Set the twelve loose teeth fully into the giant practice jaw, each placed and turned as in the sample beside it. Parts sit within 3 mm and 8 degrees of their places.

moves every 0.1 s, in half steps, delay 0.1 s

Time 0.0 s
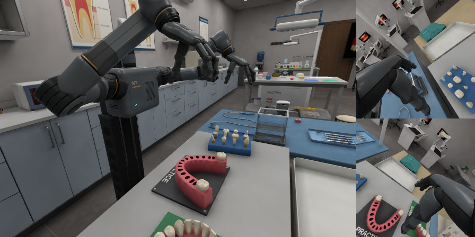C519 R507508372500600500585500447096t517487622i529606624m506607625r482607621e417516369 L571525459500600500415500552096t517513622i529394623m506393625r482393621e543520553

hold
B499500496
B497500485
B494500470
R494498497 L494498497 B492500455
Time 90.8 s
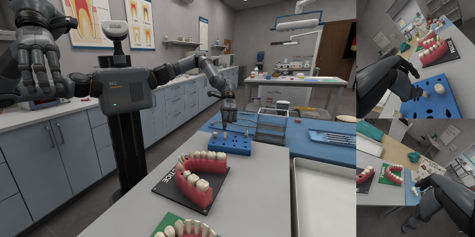C519 R422508359500600500547500412096t517487622i529606623m506607625r482607621e342516401 L551573435491596475508525596014t517475623i525433625m506456575r487459567e535499548

hold
hold
L500506500503498500500
L500512500
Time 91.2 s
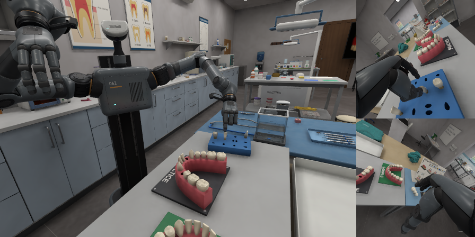C519 R422508359500600500547500412096t517487622i529606623m506607625r482607621e342516401 L552576436490596475511526596014t517475623i525433625m506456575r487459567e536499547

L501518499501498501500
L501520499
L500522500
L499520501
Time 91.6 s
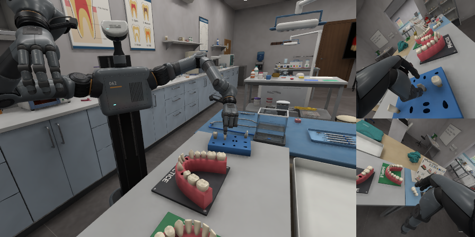C519 R422508359500600500547500412096t517487622i529606623m506607625r482607621e342516401 L552579436490597477509524597014t517475623i525433625m506456575r487459567e537499545

L500514500
L500510500
L500506500
L500504500
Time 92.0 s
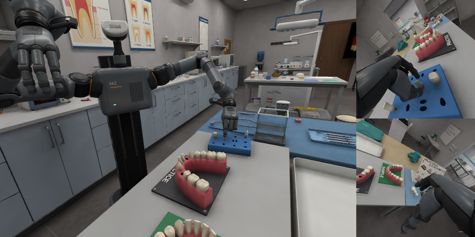C519 R422508359500600500547500412096t517487622i529606623m506607625r482607621e342516401 L552583436490597477510524597014t517475623i525433625m506456575r487459567e538500544

hold
hold
hold
Lt500494500i499504500
hold
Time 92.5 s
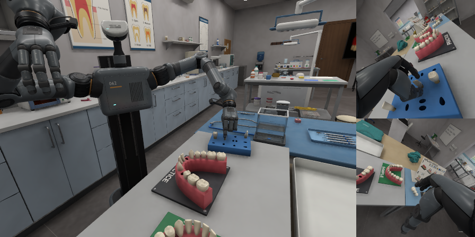C519 R422508359500600500547500412096t517487622i529606623m506607625r482607621e342516401 L552583436490597477509524597013t517474623i525433625m506456575r487459567e538500544

Li499504500
Lt500496500i499505500
Lt500496500
Li499505500
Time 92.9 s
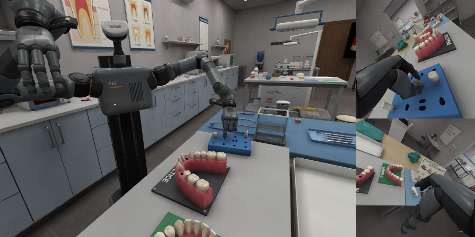C519 R422508359500600500547500412096t517487622i529606623m506607625r482607621e342516401 L552583436490597477510524597004t517468623i525439625m506456575r487459567e538500544

hold
Lt501497499i500504499
Lt501493498i499507497m500500497r500500498
Lt501490497i499509496r500500497
